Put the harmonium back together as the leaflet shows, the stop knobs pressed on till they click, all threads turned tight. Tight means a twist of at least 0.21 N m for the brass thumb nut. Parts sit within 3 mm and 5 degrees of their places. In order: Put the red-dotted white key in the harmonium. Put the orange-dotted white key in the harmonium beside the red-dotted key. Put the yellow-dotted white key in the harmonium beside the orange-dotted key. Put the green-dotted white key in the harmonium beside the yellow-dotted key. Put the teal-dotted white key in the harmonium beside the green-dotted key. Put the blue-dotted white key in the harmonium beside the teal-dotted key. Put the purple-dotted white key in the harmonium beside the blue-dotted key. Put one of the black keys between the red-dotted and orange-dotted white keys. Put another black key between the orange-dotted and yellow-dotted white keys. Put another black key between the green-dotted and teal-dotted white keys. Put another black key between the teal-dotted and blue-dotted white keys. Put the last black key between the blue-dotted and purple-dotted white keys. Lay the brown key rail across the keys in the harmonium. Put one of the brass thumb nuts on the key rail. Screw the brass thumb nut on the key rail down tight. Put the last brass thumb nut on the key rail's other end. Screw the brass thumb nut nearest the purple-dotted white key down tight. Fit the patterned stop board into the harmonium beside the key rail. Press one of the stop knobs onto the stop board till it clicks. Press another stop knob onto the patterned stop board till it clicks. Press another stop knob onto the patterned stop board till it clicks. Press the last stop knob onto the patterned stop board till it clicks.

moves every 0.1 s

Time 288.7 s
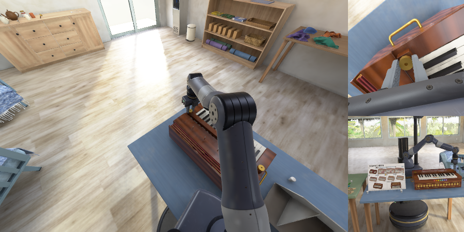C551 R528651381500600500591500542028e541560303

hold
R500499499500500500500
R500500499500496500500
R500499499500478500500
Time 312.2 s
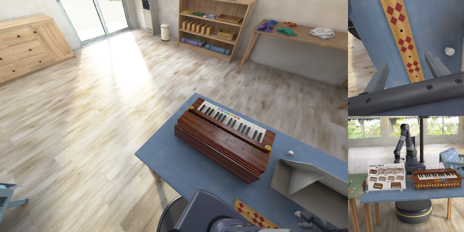C551 R620661233500600500558500581074e582527231

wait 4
R499500501
hold
hold
hold
R500508500
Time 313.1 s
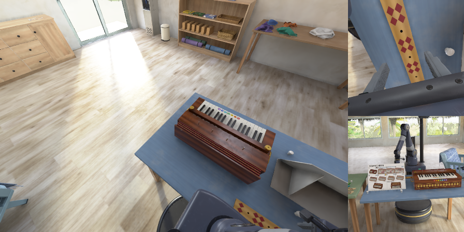C551 R619661233500600500558500581074e581527231

R500517500
R500528500500499500500
R500535500
R500538500
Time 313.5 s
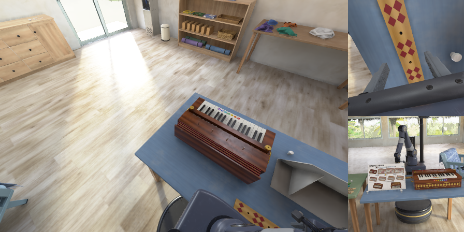C551 R619673233500600500558500582074e595533232

R500536500
R500531500500499500500
R500525500
R499520500500500500500
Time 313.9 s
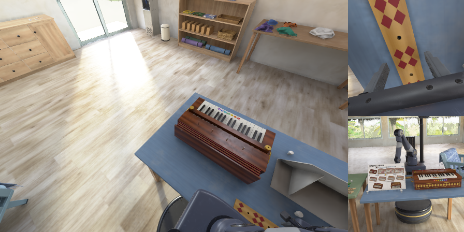C551 R619687233500600500557500582074e610544233

R499515500
R500508500
R500502500
hold
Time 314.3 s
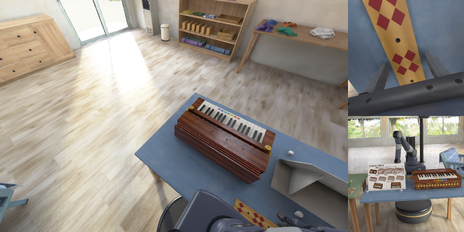C551 R619691233500600500557500582074e614548233

hold
R499500500500500500460
R499500500500500500460
R500500500500500500460
R500499500500500500460
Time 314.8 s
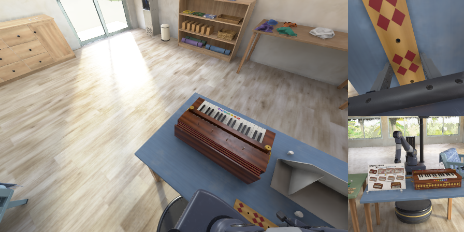C551 R619691233500600500557500582056e614548233

R500499500500500500490
R500500500500500500490
R500495500500500500490
R499486500
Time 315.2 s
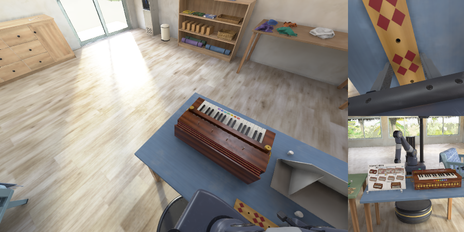C551 R619689233500600500557500582055e614547233

R498477502
R497470504
R494466509
R491465514
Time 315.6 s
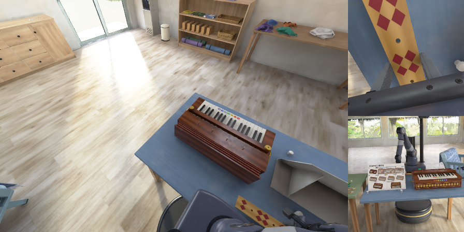C551 R617676236500600500557500582055e601537234

R488461520500501500500
R485453525
R482449529500501500500
R480450532
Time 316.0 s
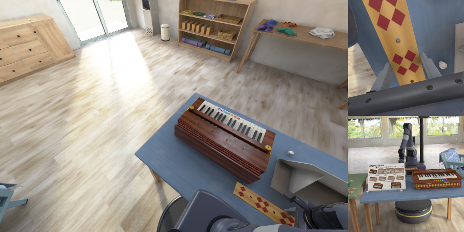C551 R611656247500600499558500581055e574525236

R478456537501501501500
R475463543501501501500
R472473548
R470484551
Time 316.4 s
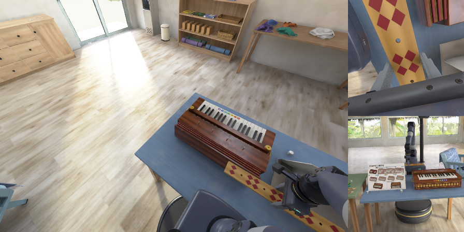C551 R600642266500600499559500581055e554522232

R469492553501501501500
R468497555
R468499556501501501500
R468500555
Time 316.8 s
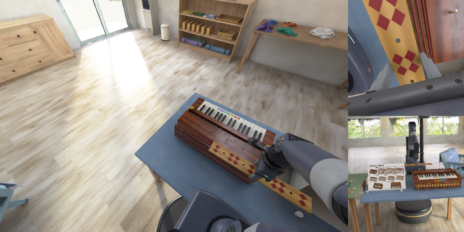C551 R586641289500600499560501580055e556522236

R468500553
R470501550501501500500
R475501543
R480500536
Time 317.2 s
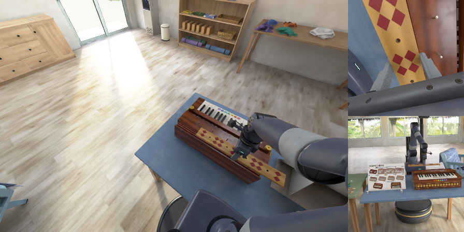C551 R574641309501600499561500579055e557524248

R484500528
R486500524
R487500522
R487500522
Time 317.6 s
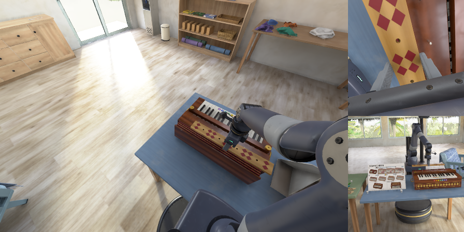C551 R568641319500600500561500579055e556526256

R487501522
R487501522
R488503520501501501500
R490506517
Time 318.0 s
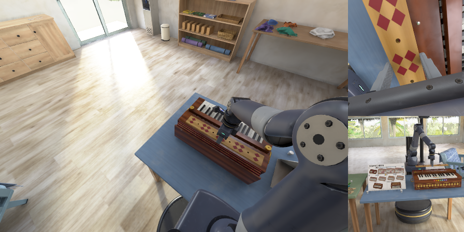C551 R562643329500600500562500579055e555529263

R493511512
R497515506500500500500
R499513501
R500506499
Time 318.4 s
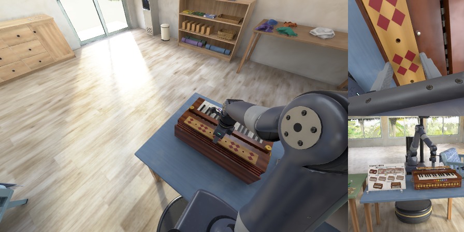C551 R561648331500600500562500579055e555531269

hold
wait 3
R501499498
hold
hold
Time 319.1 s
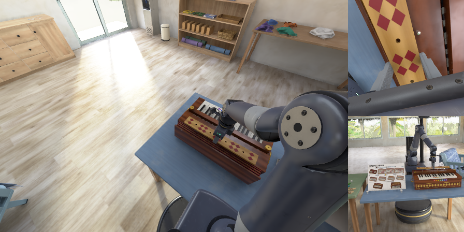C551 R561648331500600500562500579055e555531269

hold
R504499503
R508499508
R511500511
R512500512
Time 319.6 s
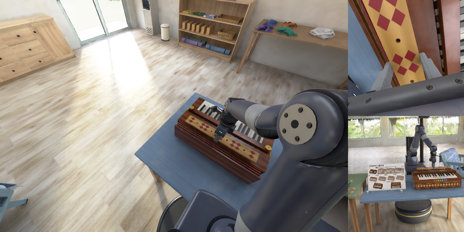C551 R564649334500600500562500579055e556533272

R511499511
R508499508
R504499504
hold
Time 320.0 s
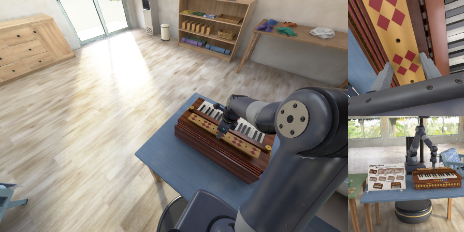C551 R567649338500600500562500579055e558534275

hold
R501500499
R501502499501499500500
R500504499
R500504498
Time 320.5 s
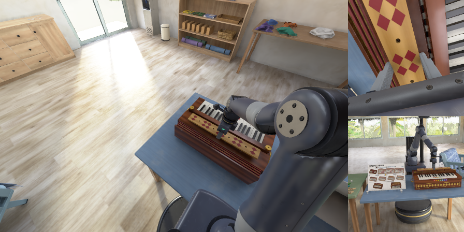C551 R567650338500600501561500579055e558534275

R500504499
R501504499
R500504499
R500504499
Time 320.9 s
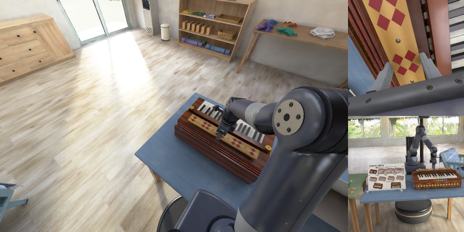C551 R567652338500600501561500579055e558535276

R500505499
R501505499
R501504499
R500504499
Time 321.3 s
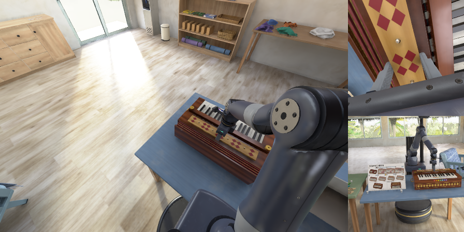C551 R567654338500600501561500579055e558536278

R500505499
R500505499
R500504499
R500503499
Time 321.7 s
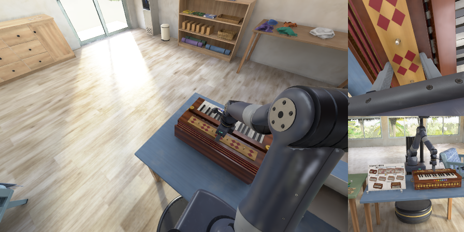C551 R567656338500600500561500579055e559537279

hold
R500499499
hold
R500499499500500500500
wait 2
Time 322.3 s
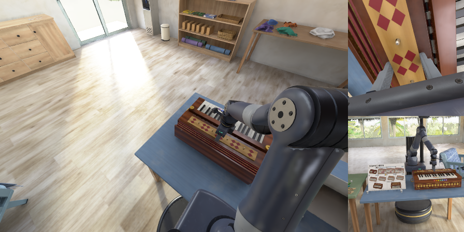C551 R567656338500600500561500579055e559537279

R501499499
R501499499500500500511
hold
hold
hold
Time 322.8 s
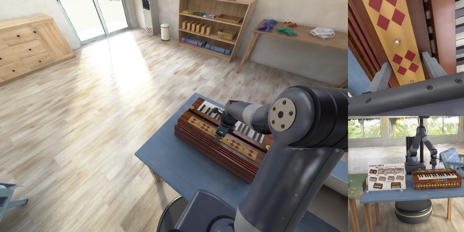C551 R567656338500600500561500579066e559537279

R500496499
R500487499
R501479498
R503474496
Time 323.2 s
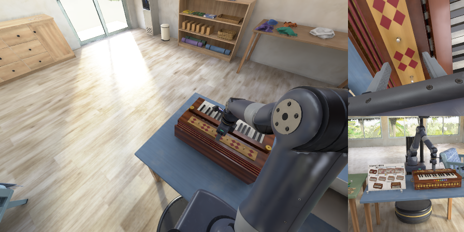C551 R567652338500600500561500579066e558535276

R507474492
R513481486
R518488481
R522492478
